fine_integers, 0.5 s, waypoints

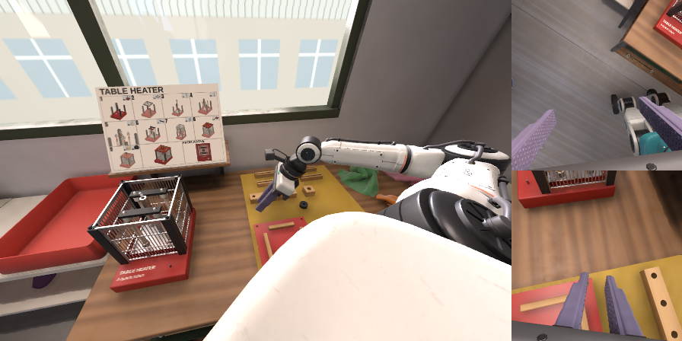R 368 -395 136, 41 26 -88, 50 -87 -2, 26. L 379 330 474, 0 0 -100, 0 -100 0, 128. Base. Head -51 37. Camera 125 -68 590, 50 -62 -60, -78 -63 0
36774,-39510,13602,-28073,-7438,-7104,2583,37932,32984,47379,31407,-2,-11,12800,0,0,0,-8898,6443

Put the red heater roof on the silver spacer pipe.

29218,-43225,9650,-25729,-12007,-6958,3783,37931,32991,47375,31415,-3,-2,12800,-1,0,-1,-8881,6443
